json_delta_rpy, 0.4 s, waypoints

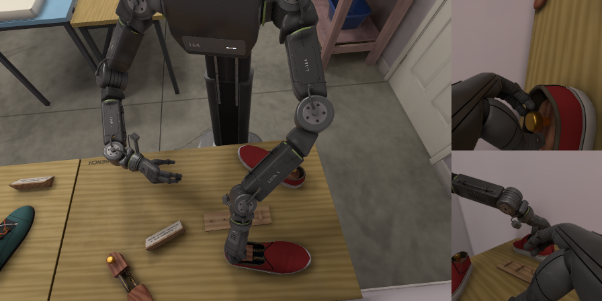R 444 -95 152, -35 79 -50, 77 55 33, 70, tips 12 -2 104, 20 81 105, 5 81 105, -8 34 55, -18 33 50. L 655 157 80, 15 35 -93, -91 42 1, 31, tips 12 -18 105, 20 -61 106, 5 -61 105, -8 -34 53, -18 -33 49. Base. Camera 772 163 918, -48 -11 -87, -17 99 -4

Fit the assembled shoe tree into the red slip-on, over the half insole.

{"right": {"position": {"x": -0.1, "y": 0.3, "z": 0.1}, "thumb": {"thumb_x": 0.1, "thumb_y": -0.1, "thumb_z": 0.0}, "index": {"index_x": 0.7, "index_y": 0.5, "index_z": 0.0}, "middle": {"middle_x": -0.1, "middle_y": -0.4, "middle_z": 0.0}, "ring": {"ring_x": -0.1, "ring_y": -0.6, "ring_z": -0.6}, "little": {"little_x": 0.2, "little_y": 0.0, "little_z": 0.0}}, "left": {"position": {"x": -15.9, "y": 1.0, "z": 60.4}, "grip": 0.41, "thumb": {"thumb_x": 0.1, "thumb_y": 0.9, "thumb_z": 0.0}, "index": {"index_x": 0.0, "index_y": -0.8, "index_z": 0.0}, "middle": {"middle_x": 0.0, "middle_y": -0.8, "middle_z": 0.0}, "ring": {"ring_x": 0.0, "ring_y": 0.0, "ring_z": 1.8}, "little": {"little_x": 0.4, "little_y": 0.2, "little_z": 1.1}}}
